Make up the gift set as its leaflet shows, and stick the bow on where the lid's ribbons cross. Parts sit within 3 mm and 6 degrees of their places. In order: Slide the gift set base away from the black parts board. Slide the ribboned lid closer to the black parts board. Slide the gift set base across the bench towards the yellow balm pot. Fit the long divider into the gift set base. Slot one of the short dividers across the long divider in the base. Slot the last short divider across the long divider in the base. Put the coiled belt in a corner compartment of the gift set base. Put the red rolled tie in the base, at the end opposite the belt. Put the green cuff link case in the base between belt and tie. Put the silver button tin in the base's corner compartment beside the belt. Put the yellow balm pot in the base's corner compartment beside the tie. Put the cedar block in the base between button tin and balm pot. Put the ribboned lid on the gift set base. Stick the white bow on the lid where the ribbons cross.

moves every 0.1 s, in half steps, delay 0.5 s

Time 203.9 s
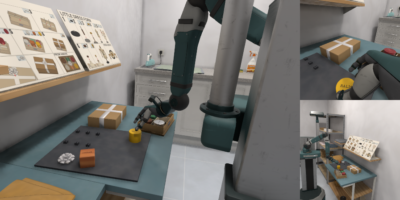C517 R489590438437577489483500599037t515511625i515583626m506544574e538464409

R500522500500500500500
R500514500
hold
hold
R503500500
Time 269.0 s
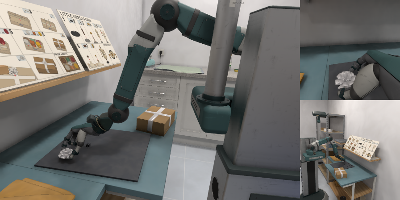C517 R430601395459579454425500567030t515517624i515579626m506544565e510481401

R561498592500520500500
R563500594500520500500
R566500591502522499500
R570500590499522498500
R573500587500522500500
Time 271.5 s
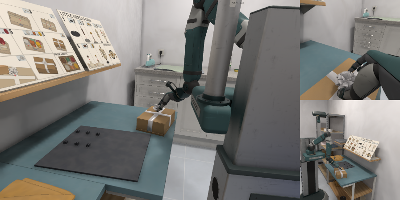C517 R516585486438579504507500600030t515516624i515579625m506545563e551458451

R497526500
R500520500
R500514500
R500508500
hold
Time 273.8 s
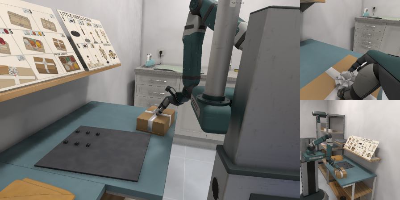C517 R515591486438578505507499600030t514516624i515579625m506545563e549463455

Rt500494500i500505500m500500501
Rt500490500i500509500m500499505
Rt501492500i500506500m500500506
Rt501496500i500502500m500500506
Rm500500506
Rt500501500m500499505
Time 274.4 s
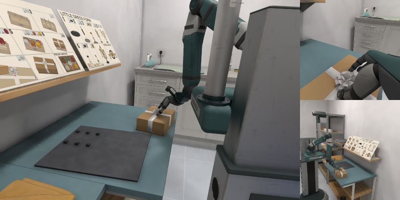C517 R515591486438578505506499600034t514514625i515581625m506545563e548463455

hold
Rm500500502
hold
R500494500
R500476500
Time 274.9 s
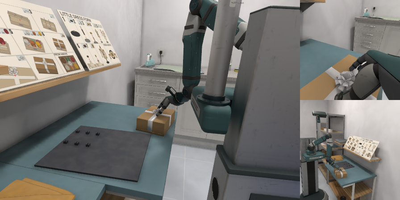C517 R515591486438578505506499600045t515506625i515587626m506544571e548464455

R501452502
R503430510500502500500
R505420522500504500500
R508428535500506500500
R511442551500508500500
R514452569500512500500
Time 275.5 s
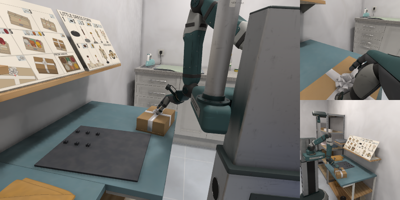C517 R515587486438578505506499600044t515506625i515587626m506544574e549461454

R516460575500512500500
R515470565500510500500
R514478548500508500500
R509488526
hold
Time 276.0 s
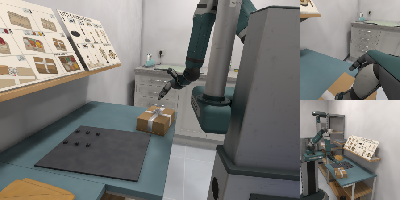C517 R517569495439578508512499599044t515506625i515587626m506544574e560446443

hold
hold
hold
hold
hold
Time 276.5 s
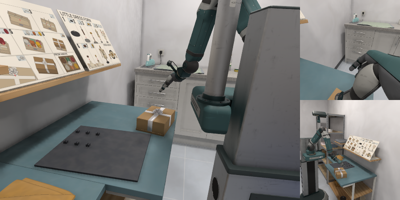C517 R520563508439578512519499598044t515506625i515587626m506544574e565443442

hold
hold
hold
hold
hold
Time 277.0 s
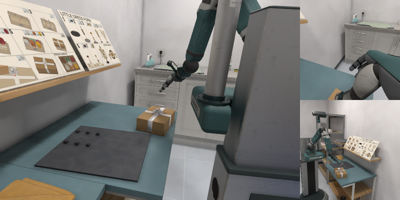C517 R520563508439578513519499598044t515506625i515587626m506544574e565443443

hold
hold
hold
hold
hold
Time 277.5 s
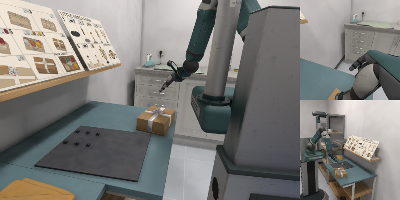C517 R520563508439578513519499598044t515506625i515587626m506544574e565443443

done
